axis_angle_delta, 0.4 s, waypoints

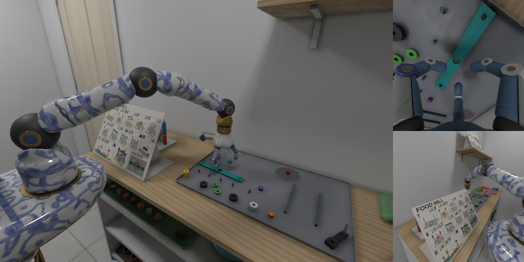R 575 -344 50, 0 0 -100, 100 -7 0, 48, tips 0 -32 133, 28 16 133, -28 16 133. Base. Camera -93 -669 504, 76 53 -38, 57 -82 0

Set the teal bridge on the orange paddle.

position: 0.1 -0.1 -3.5; rotation: -0.84 -0.15 -0.52 0.9; gripper: 4.8; thumb: 0.0 0.0 0.0; index: 0.0 0.0 0.0; middle: 0.0 0.0 0.0
base: 0.0 0.0 0.0
